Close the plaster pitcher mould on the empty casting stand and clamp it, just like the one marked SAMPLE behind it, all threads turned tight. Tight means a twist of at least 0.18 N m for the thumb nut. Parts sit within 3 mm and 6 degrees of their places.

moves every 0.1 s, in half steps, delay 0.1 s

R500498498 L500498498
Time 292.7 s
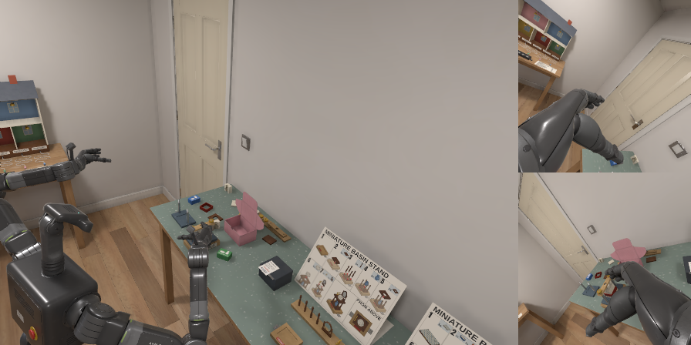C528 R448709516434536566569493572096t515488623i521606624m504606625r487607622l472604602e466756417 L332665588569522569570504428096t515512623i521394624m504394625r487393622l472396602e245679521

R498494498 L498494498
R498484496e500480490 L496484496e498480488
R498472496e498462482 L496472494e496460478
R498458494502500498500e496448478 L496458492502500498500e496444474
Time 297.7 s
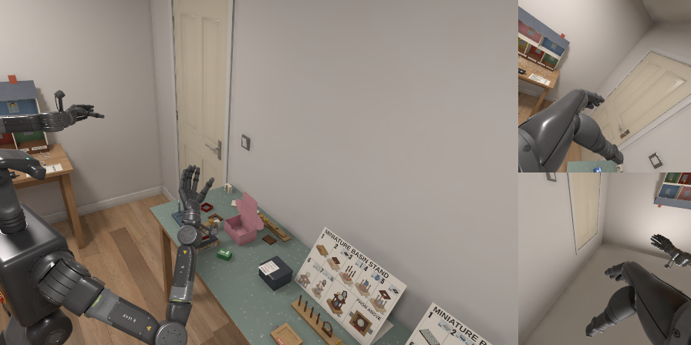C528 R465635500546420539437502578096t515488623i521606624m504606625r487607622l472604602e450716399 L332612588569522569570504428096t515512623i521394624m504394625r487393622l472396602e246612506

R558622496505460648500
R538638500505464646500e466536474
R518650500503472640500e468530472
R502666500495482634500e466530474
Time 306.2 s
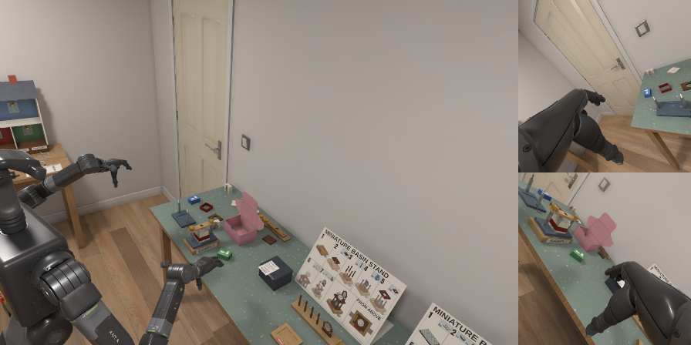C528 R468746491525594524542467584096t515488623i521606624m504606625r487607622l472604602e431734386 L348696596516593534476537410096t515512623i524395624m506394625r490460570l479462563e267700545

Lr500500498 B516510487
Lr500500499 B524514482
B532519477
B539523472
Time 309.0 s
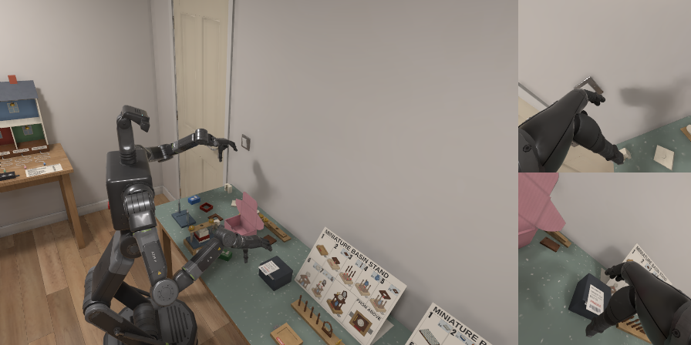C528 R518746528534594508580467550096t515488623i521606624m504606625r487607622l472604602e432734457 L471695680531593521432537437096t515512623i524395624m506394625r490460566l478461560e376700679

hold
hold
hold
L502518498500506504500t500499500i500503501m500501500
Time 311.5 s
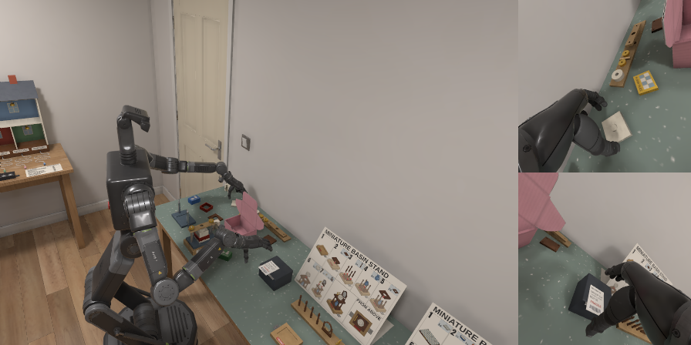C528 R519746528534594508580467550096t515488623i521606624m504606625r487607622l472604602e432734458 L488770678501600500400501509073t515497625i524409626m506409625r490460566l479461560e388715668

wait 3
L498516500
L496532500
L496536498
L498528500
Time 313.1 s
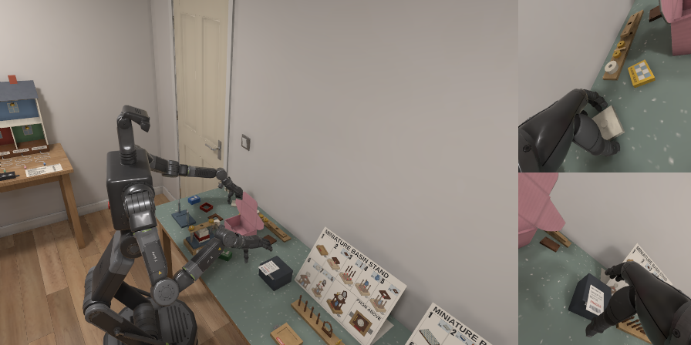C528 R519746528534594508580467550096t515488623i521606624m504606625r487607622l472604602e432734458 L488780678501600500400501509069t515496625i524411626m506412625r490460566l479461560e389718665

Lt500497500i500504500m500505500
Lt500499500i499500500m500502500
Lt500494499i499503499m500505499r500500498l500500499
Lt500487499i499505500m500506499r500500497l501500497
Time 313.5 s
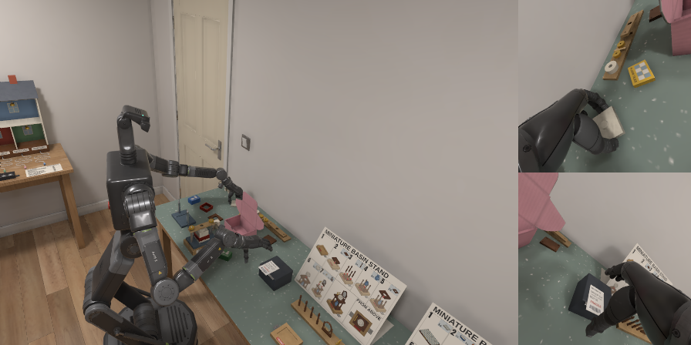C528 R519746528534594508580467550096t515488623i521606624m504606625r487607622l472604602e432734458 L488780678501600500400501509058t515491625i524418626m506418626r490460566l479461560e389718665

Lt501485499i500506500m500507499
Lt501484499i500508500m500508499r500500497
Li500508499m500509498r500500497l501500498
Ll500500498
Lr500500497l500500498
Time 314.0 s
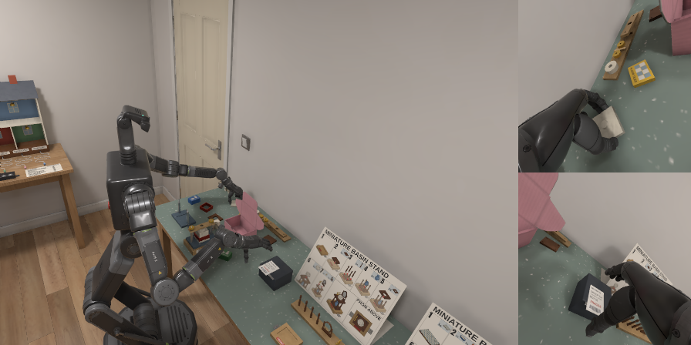C528 R519746528534594508580467550096t515488623i521606624m504606625r487607622l472604602e432734458 L488780678501600500400501509055t515489625i524419626m506419625r490460562l479461556e389718665

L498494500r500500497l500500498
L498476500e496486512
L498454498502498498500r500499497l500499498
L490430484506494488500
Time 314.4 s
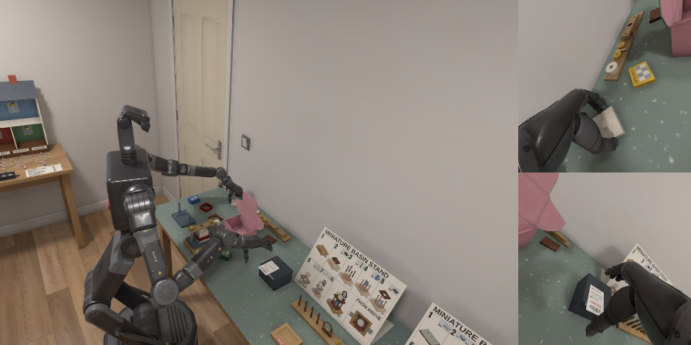C528 R519746528534594508580467550096t515488623i521606624m504606625r487607622l472604602e432734458 L488777678501600500400501509055t515489625i524419625m506419625r491460559l479461553e389717666

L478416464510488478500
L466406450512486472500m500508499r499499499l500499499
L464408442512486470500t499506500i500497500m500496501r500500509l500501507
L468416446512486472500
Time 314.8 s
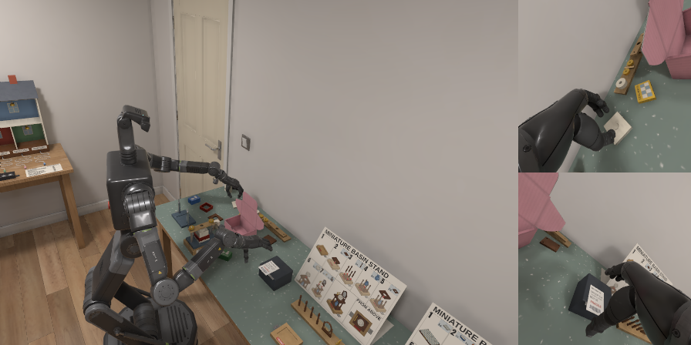C528 R519746528534594508580467550096t515488623i521606624m504606625r487607622l472604602e432734457 L484760671516598508401516502033t516475624i523426625m506427624r490459557l478459552e376715672

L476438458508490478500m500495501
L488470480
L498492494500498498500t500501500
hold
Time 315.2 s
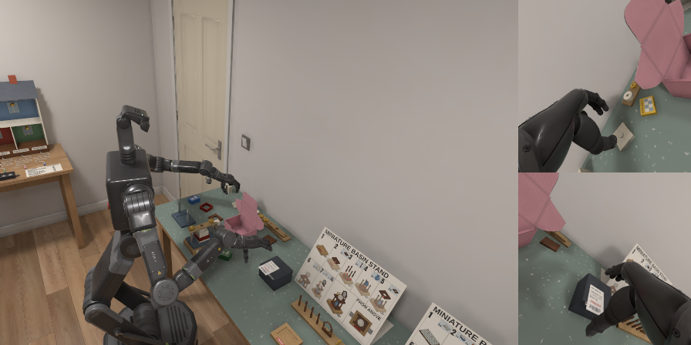C528 R519746528534594508580467550096t515488623i521606624m504606625r487607622l472604602e432734458 L480750664528595514404529497049t515485624i523421625m506421625r491459566l478461559e367717672

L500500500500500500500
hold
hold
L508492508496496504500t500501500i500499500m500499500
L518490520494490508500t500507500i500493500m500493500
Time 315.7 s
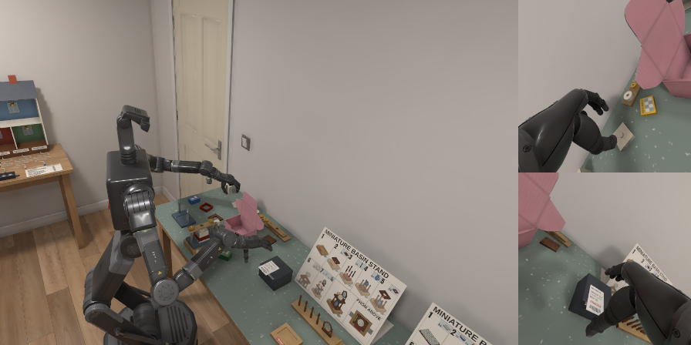C528 R519746528534594508580467550096t515488623i521606624m504606625r487607622l472604602e432734458 L480750664528595514404529497049t515485624i523421625m506421625r491459566l478461559e367717672

L532504534490484512500t500512500i500488500m500488500
L540530540486480516500m500489500
L538554538486476518500i500494500
L530566530486474518500
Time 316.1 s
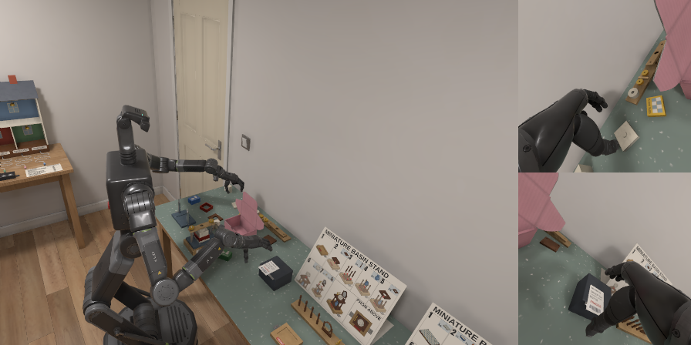C528 R519746528534594508580467550096t515488623i521606624m504606625r487607622l472604602e432734458 L486752670519598509403520485069t515495624i524411625m506411625r491459566l478461559e375717671

L518570520488476518500
L510560510492480516500
L504546504496486512500
L502528502498490506500
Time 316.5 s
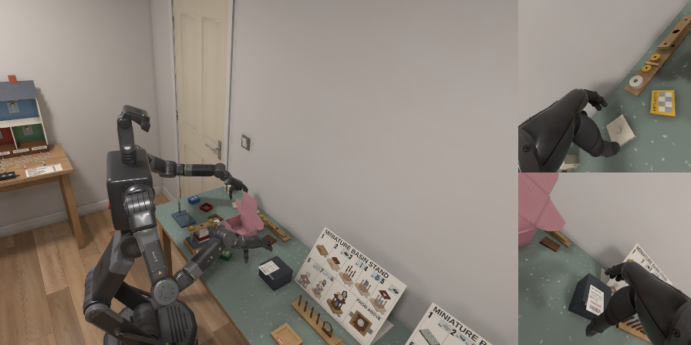C528 R519746528534594508580467550096t515488623i521606624m504606625r487607622l472604602e432734458 L490766675505600502405505468073t515497624i524409625m506409625r491459566l478461559e386720665

L500512500498494502500
hold
L498498500500500500500
hold
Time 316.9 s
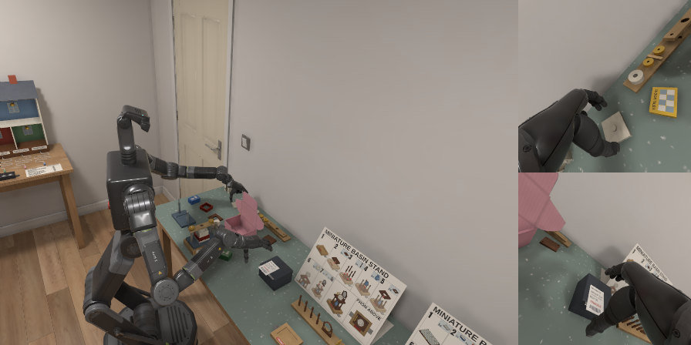C528 R519746528534594508580467550096t515488623i521606624m504606625r487607622l472604602e432734458 L490770675502600501407502464073t515497624i524409625m506409625r491459566l478461559e388721663

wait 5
L496514500
L496528500498500500500
L498534500
L498528500
L498526498
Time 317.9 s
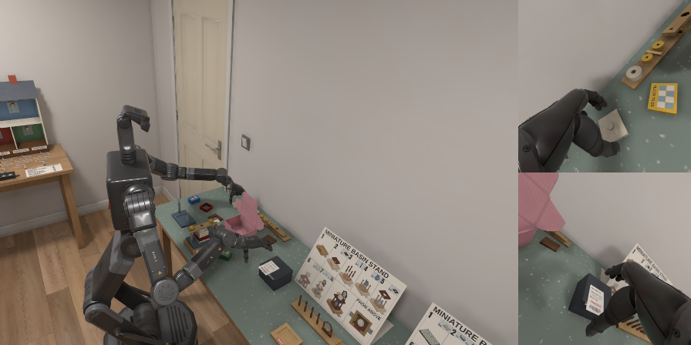C528 R519746528534594508580467550096t515488623i521606624m504606625r487607622l472604602e432734458 L490775675501600500407501464073t515497624i524409625m506409625r491459566l478461559e388722662

L498524498
L498514500
hold
hold
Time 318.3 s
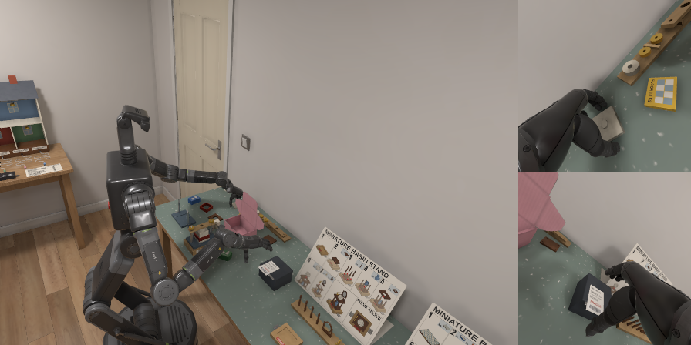C528 R519746528534594508580467550096t515488623i521606624m504606625r487607622l472604602e432734458 L490780675501600500407501464073t515497624i524409625m506409625r491459566l478461559e389724661

Lt500496500i500504500m500503500
Lt500490500i500510500m500509500
Lt500497500i500502500m500505500
Lt500493500i500503500r500500499
Lt500498500i500503500m500502500r499500500
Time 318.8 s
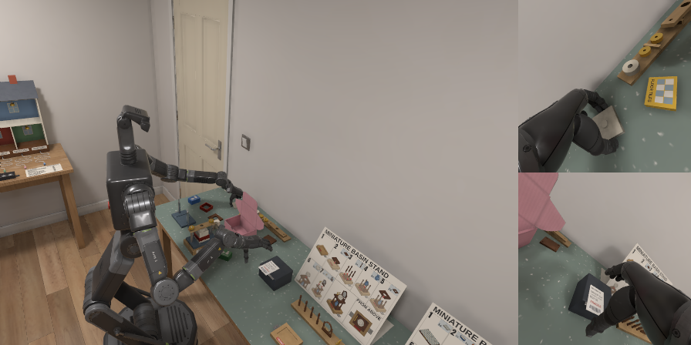C528 R519746528534594508580467550096t515488623i521606624m504606625r487607622l472604602e432734458 L490780675501600500407501464060t515491624i524416625m506415625r491459566l478461559e389724661

Lt500495500i500506500m500505500
Lt500501500i500501500
Lt500499500i500501500m501500500
Lt501493500i500503500m500501500r500500499
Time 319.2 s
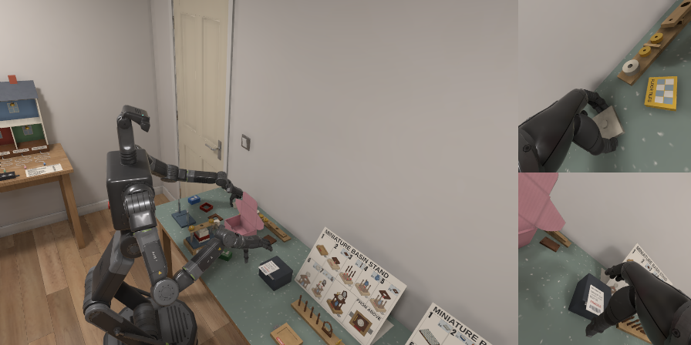C528 R519746528534594508580467550096t515488623i521606624m504606625r487607622l472604602e432734458 L490780675501600500407501464058t515490624i524417625m506418625r490459566l478461559e389724661

Lt501487499i500506500m500504499r500500497l501500497
Lt501484499i499508500m499507499
Lr500500497
Lt501485499i499509500m500508499r500500497l501499498
Li500509499l501499498
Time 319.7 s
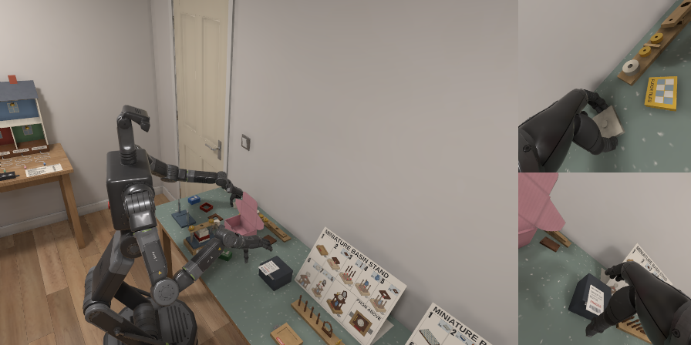C528 R519746528534594508580467550096t515488623i521606624m504606625r487607622l472604602e432734458 L490780675501600500407501464055t515488624i523418625m506417625r490460563l479461556e389724661

Lr500500497l500500498
L498494500m500507499r500499497l500500498
L498478500
L498456496502500498500t501484498r500499497l500499498
L488430484506500488500
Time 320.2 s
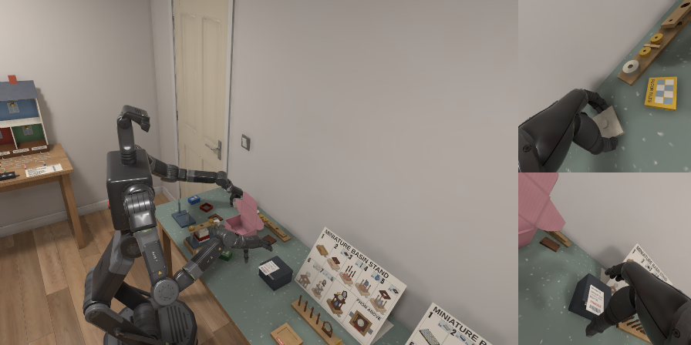C528 R519746528534594508580467550096t515488623i521606624m504606625r487607622l472604602e432734458 L490779675501600500407501464055t515489625i524419625m506418625r490459559l479460553e388723661

L476414468510500478500
L464408454514500472500r500499499l500499499
L462410448514500470500e436504516
L464418448512500472500e446502512
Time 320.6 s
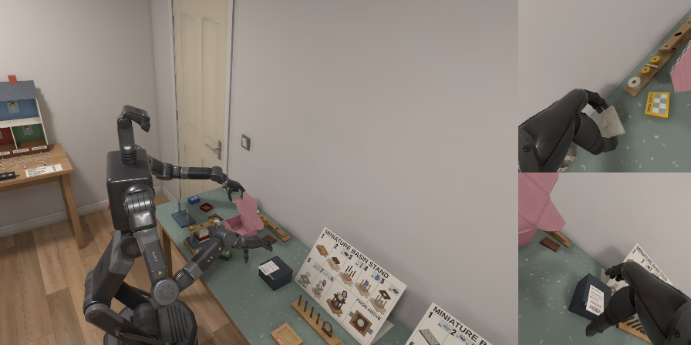C528 R519746528534594508580467550096t515488623i521606624m504606625r487607622l472604602e432734457 L487763670514599507408516464055t515488625i524418625m506418625r490458557l478459552e379724665

L470428456510500476500
L478448466508500482500
L486466478506500488500
L492484488
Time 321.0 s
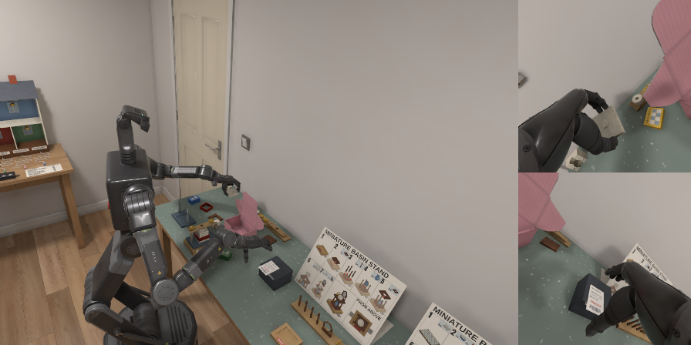C528 R519746528534594508580467550096t515488623i521606624m504606625r487607622l472604602e432734458 L481748661532594515413535466055t515488624i524418625m506418625r490458556l478458551e369724666

hold
hold
L500498500
hold
hold
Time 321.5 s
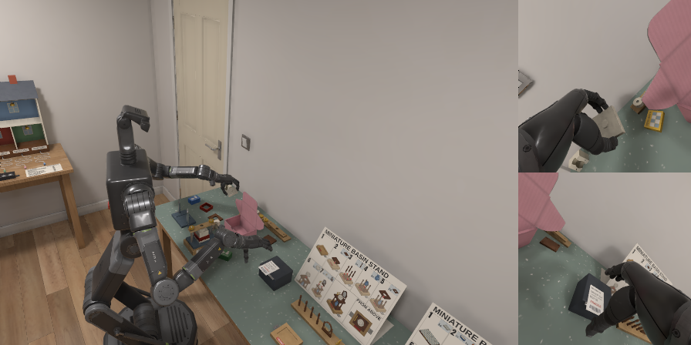C528 R519746528534594508580467550096t515488623i521606624m504606625r487607622l472604602e432734458 L480746660534593516413537467055t515488624i524418625m506418625r490458556l478458551e368725666

B496500504
B485498517
B470495534
B457493550
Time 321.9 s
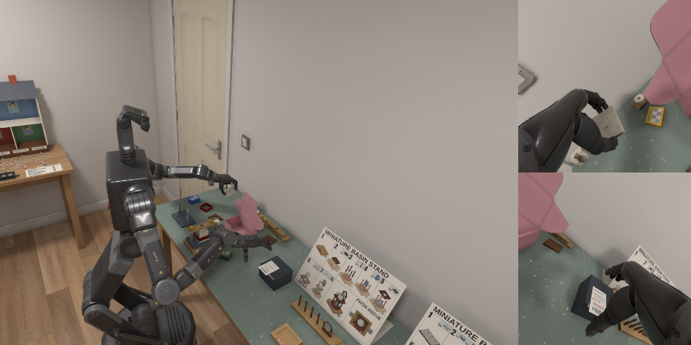C528 R517746531533594509579468552096t515488623i521606624m504606625r487607622l472604602e432734457 L475747662532593517414536464055t515488624i524418625m506418625r490458556l478458551e364725665

B449492558
B447491560
B452492554
B463494543
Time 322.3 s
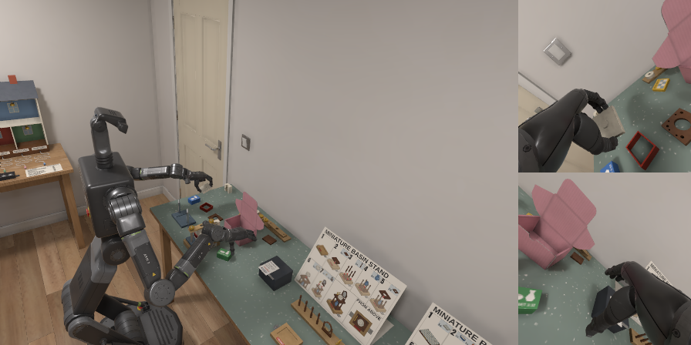C528 R499745541532594514569467564096t515488623i521606624m504606625r487607622l472604602e429734456 L436745663530593522422537450055t515488624i524418625m506418625r490458556l478458551e330725650

B479497525
hold
hold
hold
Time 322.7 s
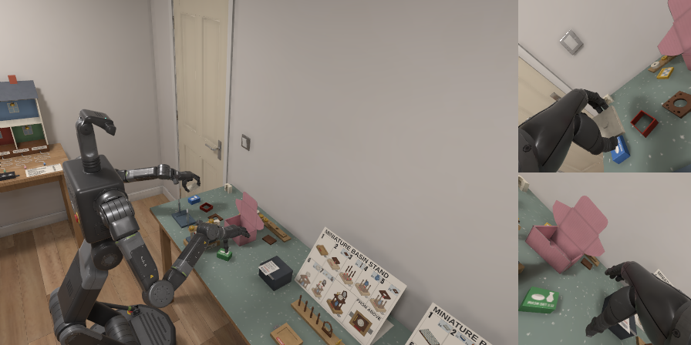C528 R494746545531594516565467568096t515488623i521606624m504606625r487607622l472604602e429734456 L423745662529593524425537446055t515488624i524418625m506418625r490458556l478458551e313725640

hold
hold
hold
hold
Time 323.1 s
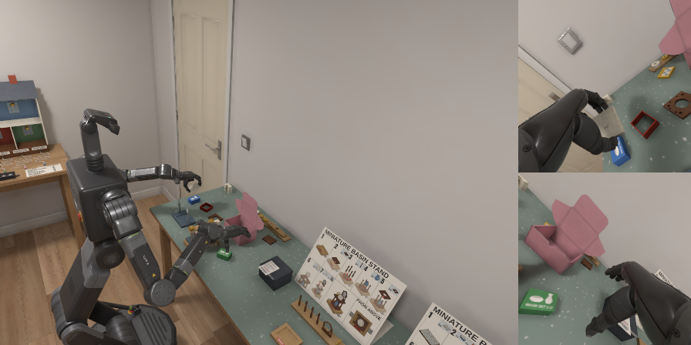C528 R494746545531594516565467568096t515488623i521606624m504606625r487607622l472604602e428734455 L423746663528593524425537446055t515488624i524418625m506418625r490458556l478458551e313725641

hold
hold
L496490484498500502500
L488482464494500506500
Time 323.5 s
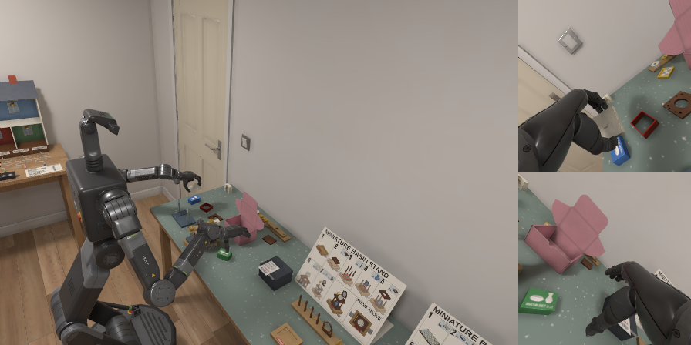C528 R494746545531594516565467568096t515488623i521606624m504606625r487607622l472604602e428734455 L423746663528593524425537446055t515488624i524418625m506418625r490458556l478458551e313725641

L482476438492500510500
L478478420490498512500
L474490408488498514500
L474512408486498516500
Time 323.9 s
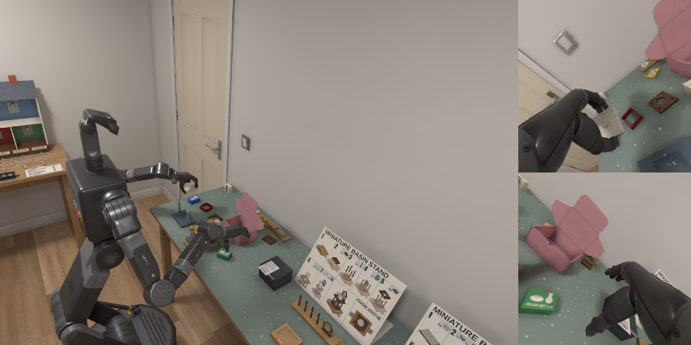C528 R494746545531594516565467568096t515488623i521606624m504606625r487607622l472604602e428734455 L420742649522596518423528443055t515488624i524418625m506418625r490458556l478458551e315725640

L476544416484500516500
L482570434484500518500
L488588458484500520500e504522478
L494596476486498520500e504518480
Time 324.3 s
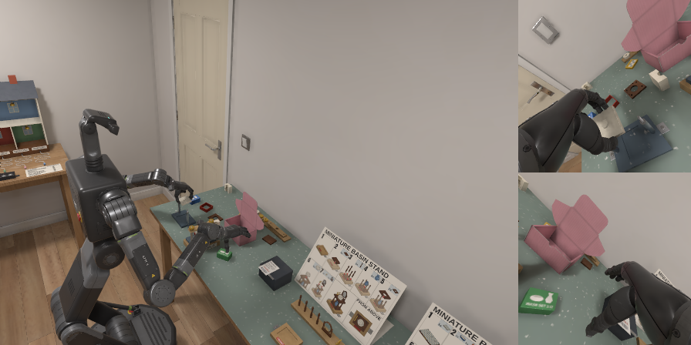C528 R494746545531594516565467568096t515488623i521606624m504606625r487607622l472604602e428734455 L415752633510599508421513441055t515488624i524418625m506418625r490458556l478458551e317731635

L498592490488498514500e500516482
L500578496492500508500
L498558500496500504500
L498538500
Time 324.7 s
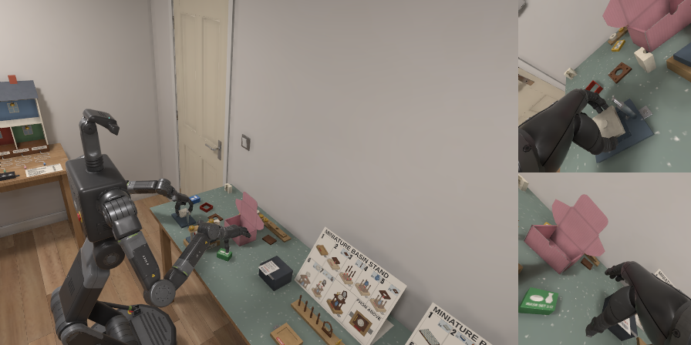C528 R494746545531594516565467568096t515488623i521606624m504606625r487607622l472604602e428734455 L414770631501600500420501440055t515488624i524418625m506418625r490458556l478458551e317734632

L500518500
hold
L500498500
hold
hold
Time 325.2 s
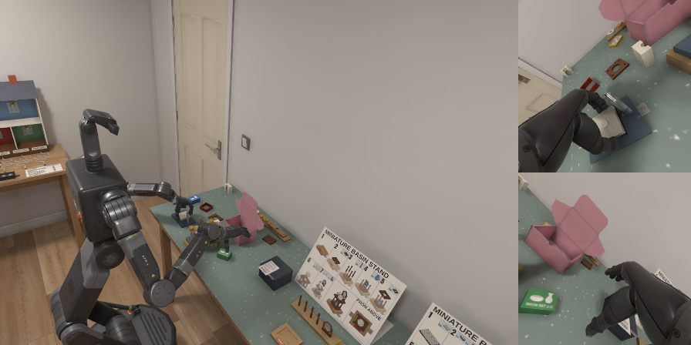C528 R494746545531594516565467568096t515488623i521606624m504606625r487607622l472604602e428734455 L414774631501600500420501439055t515488624i524418625m506418625r490458556l478458551e317735630

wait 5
L496500502
L494504504
L494506504
L496508504502500498500
L498508502
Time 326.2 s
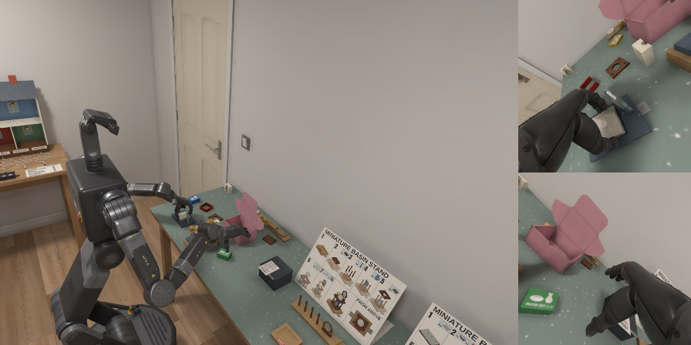C528 R494746545531594516565467568096t515488623i521606624m504606625r487607622l472604602e428734455 L414775631501600500420501439055t515488624i524418625m506418625r490458556l478458551e316735630

L498508502
L500504500
L500504500
hold
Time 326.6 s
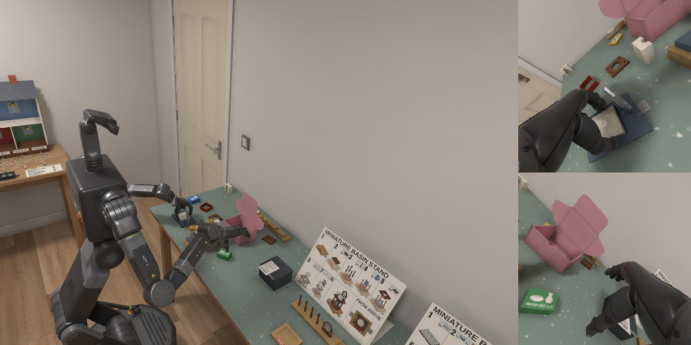C528 R494746545531594516565467568096t515488623i521606624m504606625r487607622l472604602e428734455 L413776632502600501420502439055t515488624i524418625m506418625r490458556l478458551e315735630

L500498500
L498498500
hold
hold
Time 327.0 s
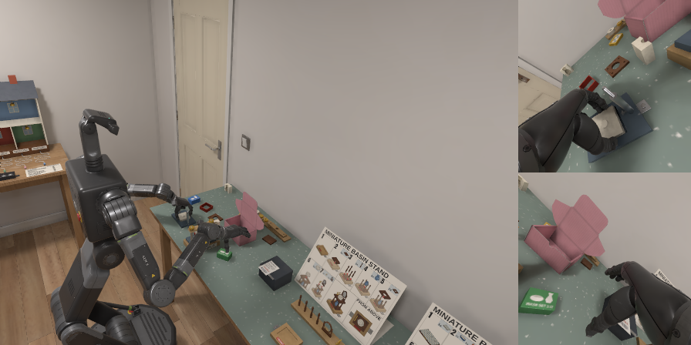C528 R494746545531594516565467568096t515488623i521606624m504606625r487607622l472604602e428734455 L414776631501600501420502439055t515488624i524418625m506418625r490458556l478458551e315736630

hold
hold
Lt502487499i499506500m500505499r500499499
Lt501495500i500502500m500502500
Lt500501500i500499500m500499500r500501500
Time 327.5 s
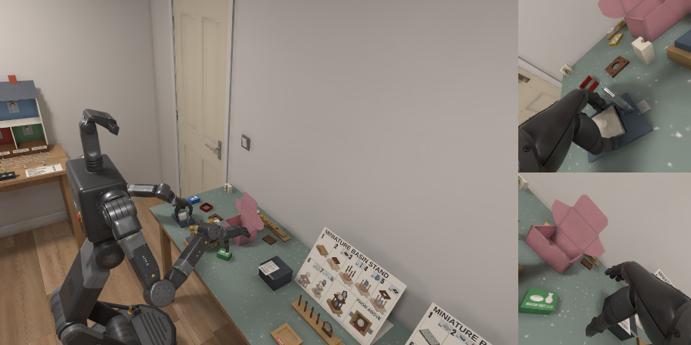C528 R494746545531594516565467568096t515488623i521606624m504606625r487607622l472604602e428734455 L413776631502600501420502439055t515488624i524418625m507418625r490458556l478458551e315736630

Li500499500m500499500r500501500
Lt500502500i500498500m500498500
Lt500502500i500498500m500498500
Lt500505500i500495500m500495500r500500501l500500501
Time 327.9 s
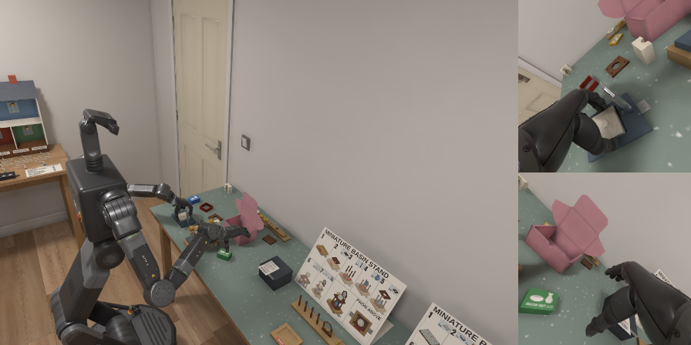C528 R494746545531594516565467568096t515488623i521606624m504606625r487607622l472604602e428734455 L413776631502600501420502439059t515490624i524416625m507416625r490458556l478458551e315736630

Lm500496500r500502503l501502503
Lt500503500r500501506l501503504
Ll500501504
Lr500500503l500500503
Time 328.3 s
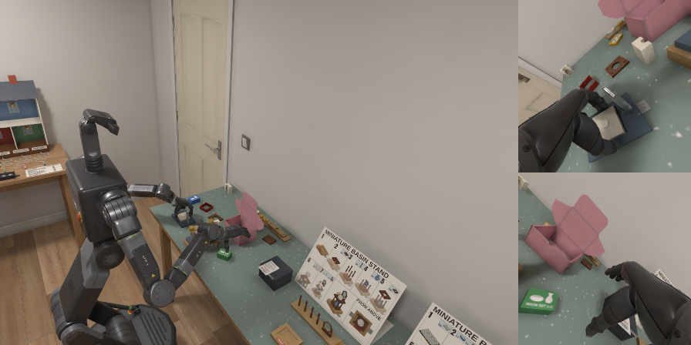C528 R494746545531594516565467568096t515488623i521606624m504606625r487607622l472604602e428734455 L413776631502600501420502439068t515495624i524412625m507412625r490460559l479460554e315736630

Lr500500502l500500503
Lr500500502
Lr500500502
Lr500500502l501500502
Lt500498500i500502500m500502500r500500502
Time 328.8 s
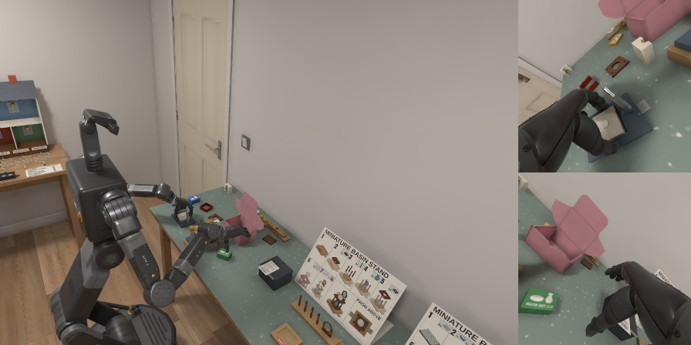C528 R494746545531594516565467568096t515488623i521606624m504606625r487607622l472604602e428734455 L413776631502600501420502439068t515495624i524412625m507412625r490460565l479461559e315736630

Lt500492500i500505500m500505500
Lt500490500
Lt500496500i500505500m500505500
Lt500501500i500505500m500505500
Lt500499500i500501500m500501500
Lt500491499i499502500m500502499r500500499l500500499
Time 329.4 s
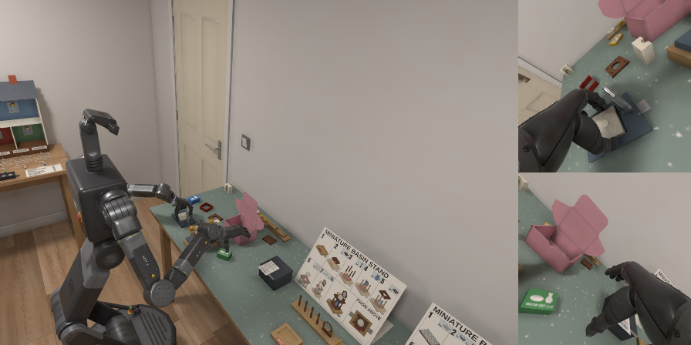C528 R494746545531594516565467568096t515488623i521606624m504606625r487607622l472604602e428734455 L413776631502600501420502439058t515490625i524417625m507417626r490459566l479461560e315736630

Lt501485499i499504500m500504499r500500497l500500497
Lt501484499i499506500m499506499
Lt501485499i500508500m499508499r500500497
L500498500t501485498i500508499r500500497l501499498
Ll501499498
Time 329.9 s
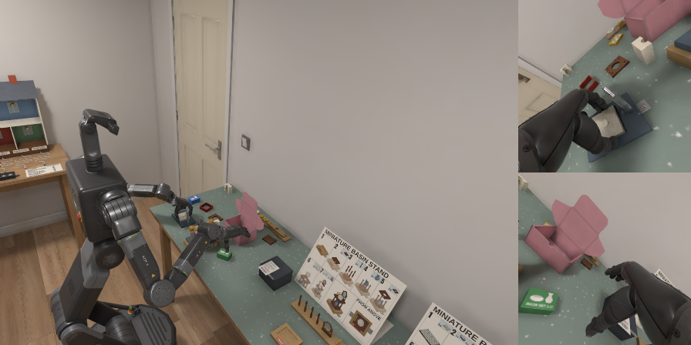C528 R494746545531594516565467568096t515488623i521606624m504606625r487607622l472604602e428734455 L413776631502600501420502439055t515487625i524417626m506417625r490460563l479461557e315736630

Lm500508499r500500497l501499498
L500498500r500500497l500500498
hold
Lr500499497l500500498
